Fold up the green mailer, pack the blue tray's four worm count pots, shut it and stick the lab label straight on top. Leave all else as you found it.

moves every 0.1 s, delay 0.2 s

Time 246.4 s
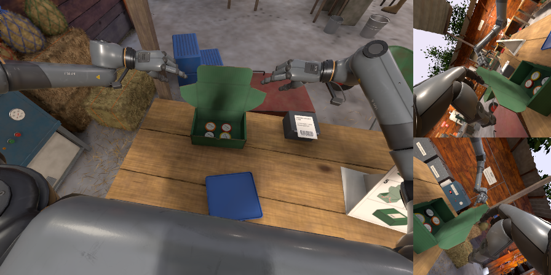C560 R559601364450575544415448492051t517500624i528592625m506544575r487540567e610586261 L470600374558575531419552527049t517498623i528408625m506456575r487460567e389541296 E509559

R495505501503495501500t500505500i500494500 L505505499503506498500
R495505501503495501500t500506500i500495500 L505505500503505498500t500496500i500504500
R495505500503495501500t500506500i500495500 L505505500502505499500t500496500i500505500
R496505500502495501500i500495500 L505505499502505499500i500505500
R496505500502495501500t500504500 L505505499502505498500t500497500i500505500
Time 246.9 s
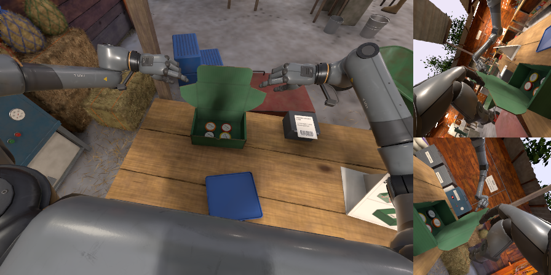C560 R557604365445572543417447481040t517507623i527583625m506544575r487540567e607587264 L473603374563572529424553537039t517491623i527415625m506456575r487460567e392545300 E509559

R495506500503495501500t500504500 L505506500502505498500t499500500i500502500
R493507501503495501500t500500501i500498500 L507508499503506498500t500494500i500507500m500500498r500500498
R491510501503495501500t500504500i500494500m500500498r500500498 L509510499503505498500t500498500i500504500m500500499r500500499
R488513502502495501500t500503500i500497500m500500499r500500499 L512513499502505498500t500497500r500500501
R487515502501496501500i500496500m500499500 L514514499501504499500i500503500r500500501
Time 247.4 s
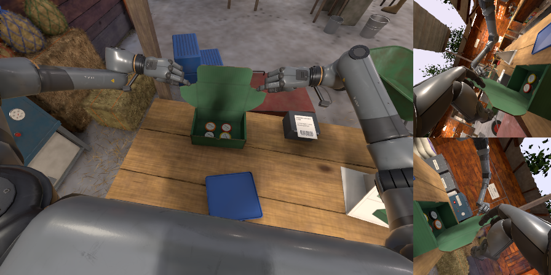C560 R553608365440568541420447471033t517511624i526578625m506544575r487540567e603589268 L477607373569568526430553547030t517486624i526423625m506456574r487460566e396549304 E509559

R492510502498500501500t500504500m500500501r500500501 L509510500498500500500t500493500i499508499m500500499r500500499
R497504501495504500500t500504500i500496500 L503504500495496502500t500497500i500505500m500500501r500499500
R500500500494506499500t500504500e506497496 L500501500494494502500t500496500r500500501
R501499499493506499500t500504500i500496500 L499499500494493502500t500501500i500502500r500500501
R501500499493507500500t500504500i500497500 L499500499493493502500t500496499i500504499m500500499
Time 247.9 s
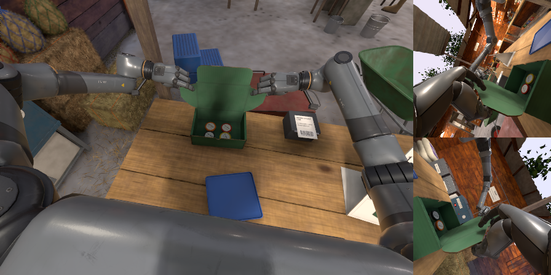C560 R549612366440570538420445475025t517517624i526573625m506544575r487540567e601590269 L481611373568570523429555543024t517482624i526428625m506456575r487459566e398552306 E509559

R501501499493509499500t500504500i500496500 L499500499493491502500t500491499i499509498m500500497r500500497
R500501496493512499500t500501500i500499500 L499501496493488503500t501486498i499512497
R499500492493515499500t500505499i499494499m500500498r500500498 L499500492493485503500m500500497r500500497
R498500490493517499500t501510498i499490497m500500497r500500497 L500499490493484503500t501494500i500504500m500500497r500500497
R498499490493516499500t501512498i499489497 L500499490494484503500t501496500i500503500m500500497r500500497
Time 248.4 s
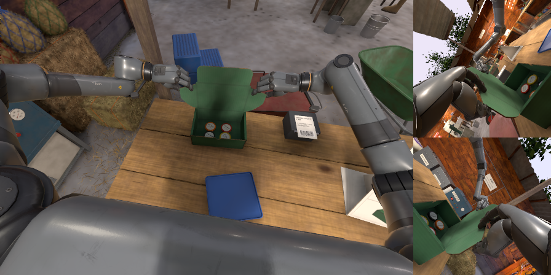C560 R550613365447575539417444496020t517520624i526570625m506544575r487540567e606591261 L480612372561575525421556524011t516475623i525437623m506456572r487460564e393548300 E509559

R497500491494514499500t501508499i499493498m500500497r500500497e515492480 L500500490495486502500t501494499i499505499m500500497r500500497e488491485
R496501492495511499500t502507499i500495499m500500497r500500497e514490484 L501501491496489502500t502492498i500506498m500500497r500500497e491493488
R496501493497509499500t502507499i500495499m500500497 L502501492497491502500t502494499i500504499m500500497
R496500493498508499500t502508498i500495498m500500497r500500497 L502500493497491502500t502494499i500504499m500500497r500499497
R497500492497508499500t502512498i499491498m500500497 L502500492497492501500t502490498i500507498m500500497
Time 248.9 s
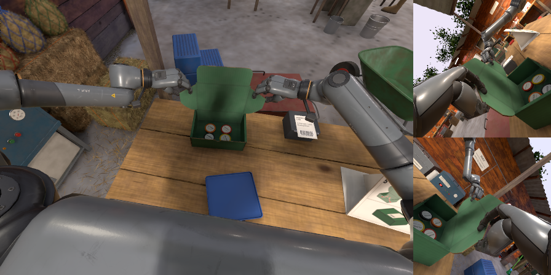C560 R549613360459581542419447523009t516527622i525561623m506544570r487540562e614587251 L479612368550581531416554498006t516471622i525440623m506456568r487459560e387545293 E509559

R497500492497507499500t502511498i499491498m500500497r500500497 L502500492498493501500t502489497i499509497m500499498r500499498
R498500494497503498500m500500497r500501497 L501500493498497502500i499509498m500499498r500499499
R499500495497499498500t502509498i499491498m500500497 L499500495497501503500t502491498r500499499
R501499497497497497500t502510497i499491497 L499499497497503504500i499507498r500499499
R502499497496497497500m500501498r500501499 L498500498497503504500t502491498i499508497
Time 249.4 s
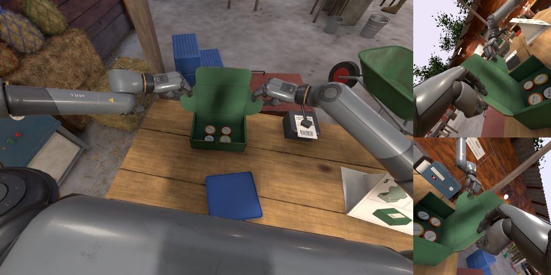C560 R548613356465584540420451533000t516533622i524556623m506544565r487541557e617583248 L480612364544584532414550487000t516466621i524445622m506455564r487458557e385544290 E509559

Rt503510498i499491497 L498500498t502491498i499509497
Rr500501499 L499500499499501501500t503491498
L499500499t503491498i499510496
Rt503509498i499489496r500501500 Li499510496
Rt503510497 Lt503491498i499511496
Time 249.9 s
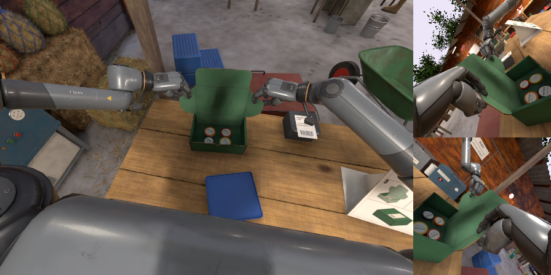C560 R548613355466587537418454532000t515537622i524556623m506545563r486542556e617582249 L480612363542586528412546489000t515463621i524445623m506455563r486457556e386541291 E509559

hold
R499500498i499488495 L500499499500499500500
R493500492500502499500 L505500492500496501500t504490497i499512495
R487501486500504498500 L511500484501493501500
R484501485501504498500 L513501481502493501500
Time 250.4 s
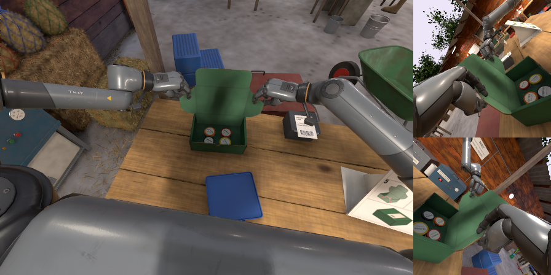C560 R547613354466587537418454533000t514538621i524553623m506545563r486543556e617581248 L480612361541587528412546487000t514462622i524447623m506455563r486457556e385541290 E509559

R483501487502504499500t504510497 L514502482502495501500
R482502489503502499500 L514503485502497502500t504489497i499507497
R482505490504499498500e500500498 L514505487504500502500
R485509490506496498500 L512509487507504500500
R491515486510494500500 L506514485509506498500t503490497i499509496
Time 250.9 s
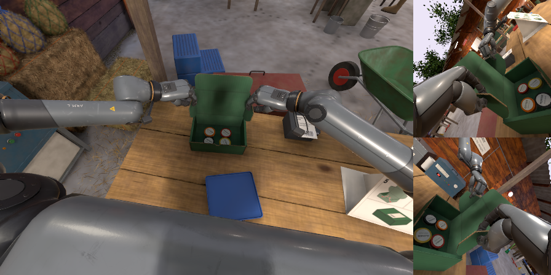C560 R539615348471586542417456535000t515538622i524550622m506545563r486543556e619580245 L487614353536586536412544482000t515462622i524450622m506455563r486457556e380554284 E509559

R496520484511494503500i499492497 L501520483511506496500
R499524486511496504500t502509498 L499524485511504494500t502491497
R501528489509498505500t502507498i499490496 L498527488508501493500
R502528493507499505500 L498527492506500494500
R501524495505500504500t504509497i499489495 L498523495505500495500
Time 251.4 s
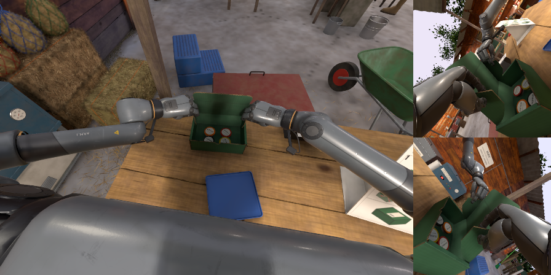C559 R537625341464574557418446518000t513539621i524552623m506545563r486543556e618585236 L487623345546574549416554498000t513460621i524448623m506455563r486457556e378572273 E509559

R500514498 L500513498502500497500
L500507500
Lt506492498i499510495
Rt507509498
R499503501 L500503501
R499503497 L500503497
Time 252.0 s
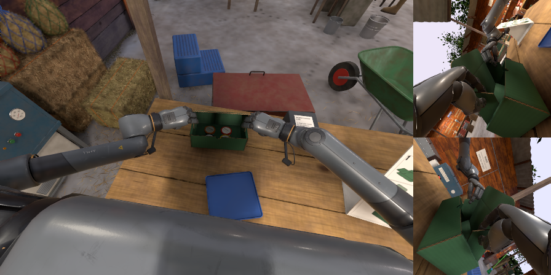C559 R537628339463570561419443516000t512539621i524551623m506545563r486543556e615592230 L487627344549570552418557501000t512461621i524449623m506455564r486457556e379579266 E509559

R499503494 L500503494
R499503493 L499503493t507492497
R499503495 L499503494
R499504498
hold
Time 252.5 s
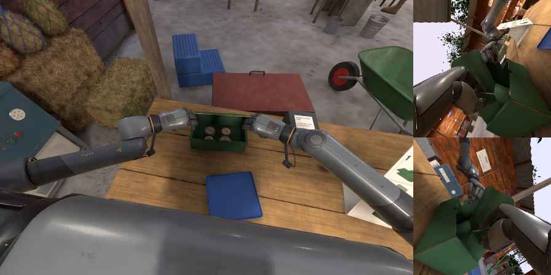C559 R537628336463570561419443516000t512539622i524551623m506545563r486543556e615591228 L486627341549570552418557501000t512461621i524449623m506455564r486457556e378579264 E509559

hold
Rt505506498i500493497
Rt501501500i500499500
Rt500499500i500501500 Lt507492498i499510495
Rt500498500i500501500
Rt500498500i500502500
Rt501498500i500503500
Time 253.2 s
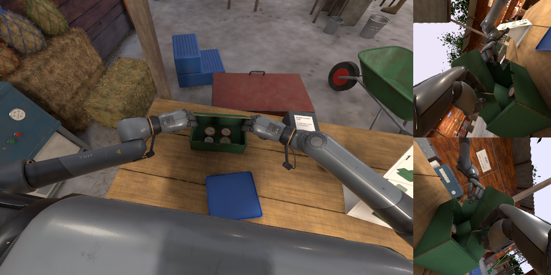C559 R537628335463570560419443516000t511537622i524552623m506545563r486543556e615591227 L486627340549570552418557501000t513462621i524449623m506455564r486457556e378579263 E509559

Rt503494501i501507501m500499503r500499502
Rt505492501i501508501m500499505r500498507
Rt506491501i501508501m500499510r500498506
Rt504494501m500500508r500498510
R498498498t501498501i500504501m500500507r500500508
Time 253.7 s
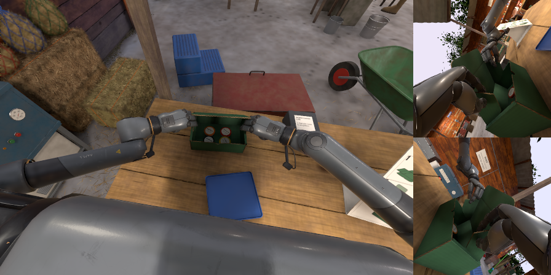C560 R537629335462571560419443517007t516529623i525561624m506544568r487540561e615591227 L486627340549570552418557501000t513462621i524449623m506455563r486457556e378579263 E509559

R499492490m500501508r500501508
R501488484501500499500i500502500m500500504r500502506
R508488484m500500501 Lt507491498i499511495
R516489486t500498500i500503500m500500497r500500498
R528491491499499499500r500500496e502491481 L501503500
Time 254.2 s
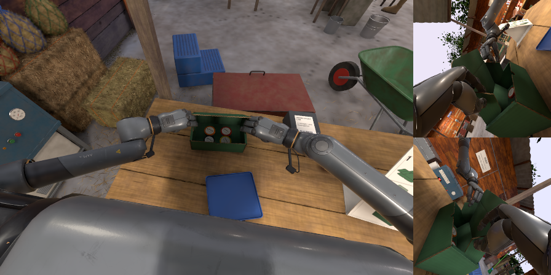C560 R538625330463570561419443516011t517527624i525565625m506544577r487541571e617586221 L486627340549570552418557501000t513462622i524449623m506455564r486457556e378579263 E509559

R532490496496497498500t500496500i500504501e504489490
R523485501491493497500i500503500e510482508
R513480505487491496500t500497500i500504500
R509478507485491495500t500498500
R507477507485491495500t500497500i500503500
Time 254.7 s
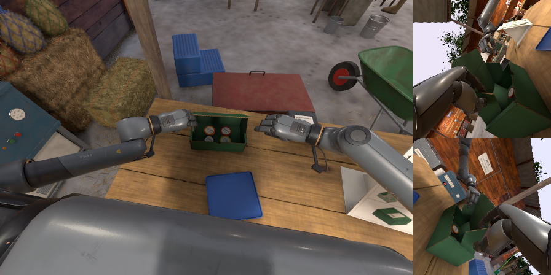C560 R551615327461580546415450516018t517522624i526571625m506544575r487541567e621578221 L486626340549570552418557501000t513462622i524449623m506455563r486457556e378579263 E509559

R508477507486491495500t500497500i500502500
R508478506487491495500t500497500i500503500
R506480505488492496500t500497500
R505484505490494497500
R503492503495497498500
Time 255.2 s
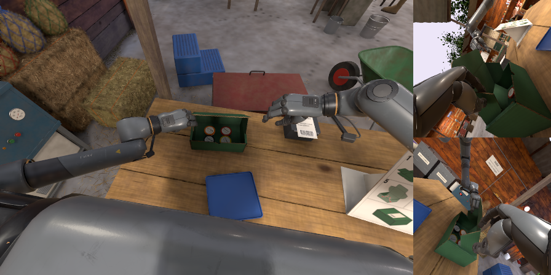C560 R554605329463591521409460513024t517519624i526574625m506544575r487541567e624570236 L486626340549570552418557501000t513462622i524449623m506455563r486457556e378579263 E509559

hold
R500501500
hold
hold
Lt508491497i499512494
R500501502
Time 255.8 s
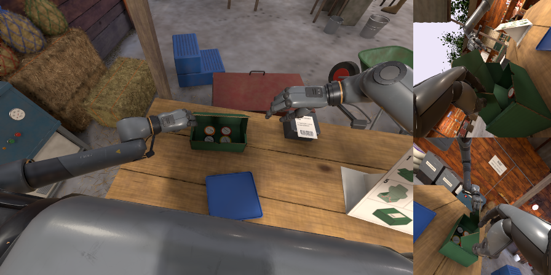C560 R555603329464592516408462512025t517518624i526575625m506544575r487541567e624570239 L486626340549570552418557501000t513462622i524449623m506455563r486457556e378579263 E509559

hold
R500501501
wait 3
Rt500498500i500503501m500500502
Rt500490501i501513502m500501517r500498509
Rt500479500i502522500m500519538r500508535
Rt500474498i502523498m500552545r498533552
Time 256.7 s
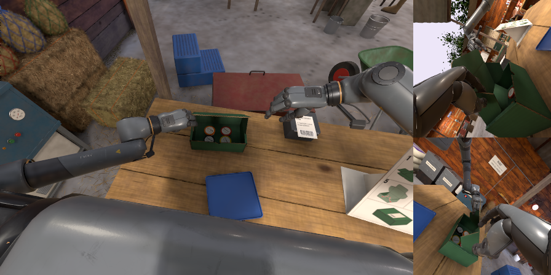C560 R555603330464592516408462512030t516515624i526579626m506543579r487540569e623570239 L486626340549570552418557501000t514462622i524449623m506455563r486457556e378579263 E509559

Rt500479497i502519497m500555532r496560543
Rm500542512r496554520
Rm500521501
Rr499515498
Rm500505499r499509499
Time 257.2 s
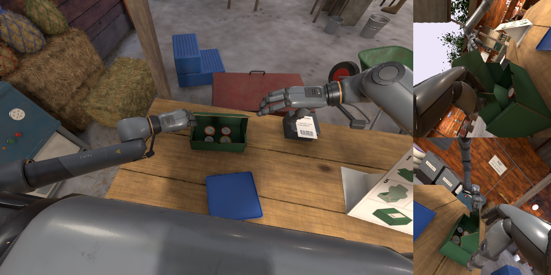C560 R555603330464592516408462512096t516488622i529606623m506604625r483599622e623570239 L486626340549570552418557501000t514462622i524449623m506455563r486457556e378579263 E509559

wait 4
Lt508492498
hold
hold
hold
R492491493497500498500t500511502i499492501m500495500r500496500
R482482486494500495500t500514502i499486501m500490500r501490500
R472475481492500491500t500517501i499486501m500488500r501489500e504476508
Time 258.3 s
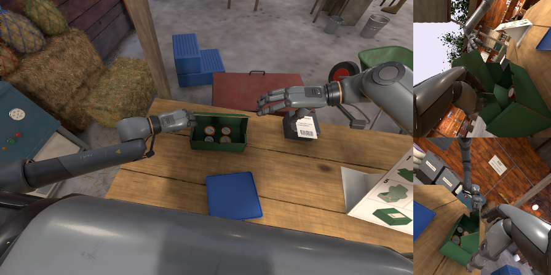C560 R554603329465592515408463512096t516488622i529606624m506607624r482607621e624569239 L486626340549570552418557501000t515462622i524449623m506455563r486457556e378579263 E509559

R463474481491500490500t500513500i499488500m500488500r501489500e501477518
R455482488493500490500t500511500i499488500m500488500r501489500
R449493496497500490500t500513500i499489500m500488500r501489500
R446500502499500491500t500516500i499488500m500488500r501489500
R446503505499500492500i499488500m500488500r501489500
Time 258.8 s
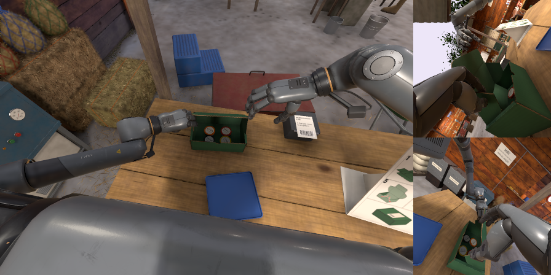C560 R533592321483599502403483516057t516511624i527582625m506587624r484588621e622562252 L486627340549570552418557501000t515462622i524449623m506455563r486457556e378579263 E509559

R454506505499499493500t500509500i499488500m500488500r501488500
R465509504499499495500t500507500i499494500m500488500r501488500
R480512502500500498500t500501500i499494500m500489500r501488500
R492515501t500502500m500495500r501494500
R499516501m500500499r500496500 Lt506492498
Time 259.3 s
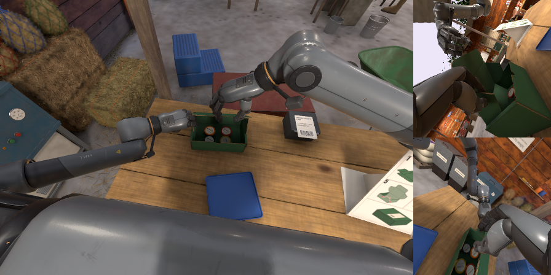C560 R512596322495600500401495515026t516526624i525568625m506569625r485570621e612566272 L486627340549570552418557501000t515462622i524449623m506455564r486457556e379579263 E509559

R501514501500500500500t501513497i499493498m500498499
R500509501t501500500i500499500m500500501
Rt501508498i500495499m500497500r500499500
Rt500496501i500503501m500500501
Rr500501500
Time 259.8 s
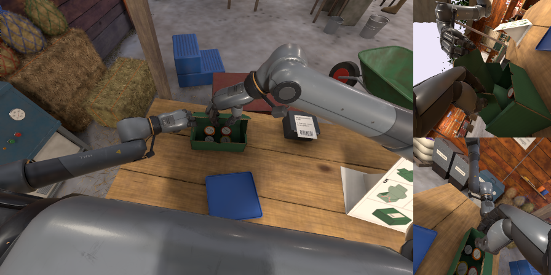C559 R511601322495600501401495515016t517531623i525563624m506566624r486565621e611569272 L486627340549570552418557501000t515463622i524450623m506455563r486457556e378579264 E509559

Lt504493498i499509495
Rm500501501 Lt502498500i500503499
Lt500501500i500499500
Rr500502501 Lt500502500i500499500
Rm500502501 Lt501502500i500498500
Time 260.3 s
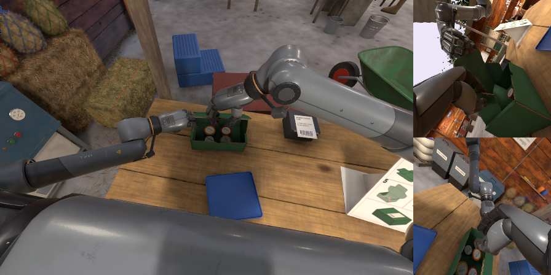C560 R511601322495600501401495515019t517529623i525565625m506564624r486565620e611569272 L486627340549570552418557501000t514464623i524449623m506455563r486457556e378579263 E509559

Lt501502500i500498500
Lt502506500i501492501m500500502r500501502
Lt502507500i501491501m500500503r500501505
Rm500502501 Lt503507501i501491502m500501509r500503506
Lt501502501m500500507r500502506
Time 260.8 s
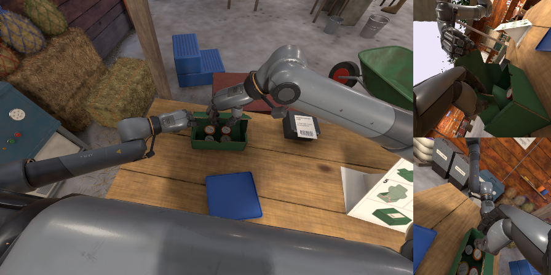C560 R511602322495600501401495515020t517529623i525565625m506565625r486566621e611569272 L486627340549571551418557500005t515470623i525442624m506455565r487458558e378579264 E509559

R500501500 L500499499i500496501m500500506r500502504
Rm500503501 L499493491501500500500t500499500r500500504
L496487484t500501500i500497500m500501503r500500504
L487488484501500501500r500499504
Rm500502500 L479490488t500502500i500498500r500499502
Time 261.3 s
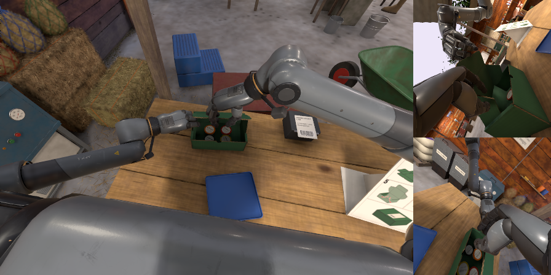C560 R511602322495600501401495515020t517529623i525565625m506566625r486566621e611569272 L485625337549570552418557501010t517472623i525435625m506456573r487461565e377577260 E509559

L473493496500501500500t500503500i500497500r500499500
L472496503499502500500i500498500
L480498508498504501500t500505500i500496500
R500502500 L489498511498506502500t500502500i500498500
R500508494 L494498512498506502500t500506500i500494500
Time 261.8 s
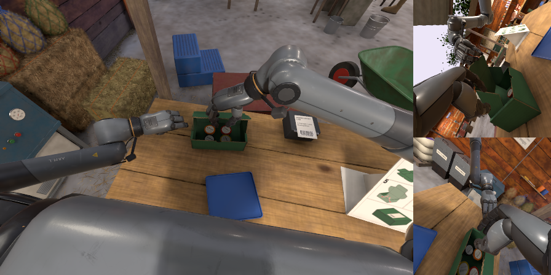C560 R511602322495600500401495515020t517529623i525565625m506566625r486566621e611569272 L473621335550571549417556503016t516476623i525431625m506457575r487460567e373562258 E509559

R499514488m500501500 L495498513498506502500t500502500i500498500
R499519484r500499500 L496498512497506501500t500506500i500494500
R499520484 L496498512497506501500t500502500i500499500
R499521484 L495498513498506502500t501507500i501494500
R499521486 L495497513498506502500t500502500i500499500
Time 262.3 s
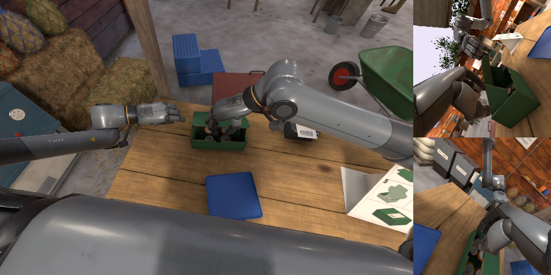C560 R511610315495600501401495515020t517529623i525565625m506566624r486566621e613572268 L470620342553575539416553511025t516482623i526425625m506457575r487460567e374556268 E509559

R499522487 L497497512497506502500t500506500i500494500
R499522488m500500501 L498498511497506502500t500501500i500499500
R499521490 L498498511498507502500t500506500i501493500
R499519492 L498498510498507502500t500502500i500498500
R500511495 L500499510497506502500t500507500i501493500
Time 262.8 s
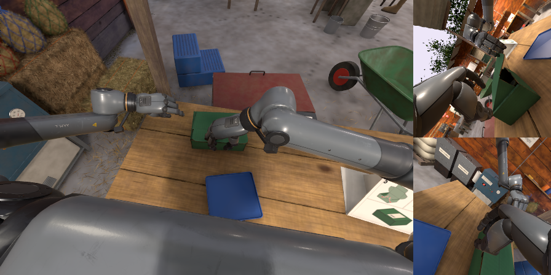C560 R510620309495600500401495515020t517529623i525565625m506566625r486566621e614577263 L468619347554578531416551518032t517487623i527420625m506457575r487460567e377555276 E509559

R500504498 L501500510497506501500t500502500i500498500
L503500510498506501500t500507500i500493500
Rm500499499 L506500510498506502500t500503500i500498500
L515502512497506502500t500508500i500493500
L523505514497506502500t500504500i500497500
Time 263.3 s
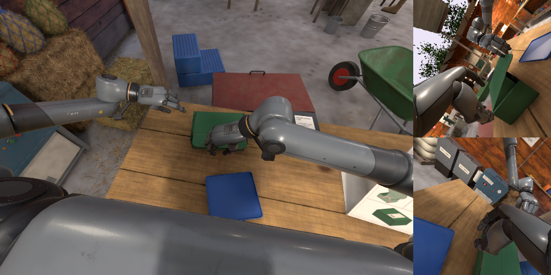C560 R510623308495600500401495515020t517529623i525565625m506566625r486565621e614578261 L470619352554581521417549525044t517495624i527412625m506457575r487460567e381558284 E509559

L531507513498506502500t501508500i501492500
L536509510498506502500t500504500i500496500
Rr500501500 L537510509498506502500t500507500i501493500
L537509509498506502500t500503500i500497499
R500500500 L537509509498505502500t500506499i500494499
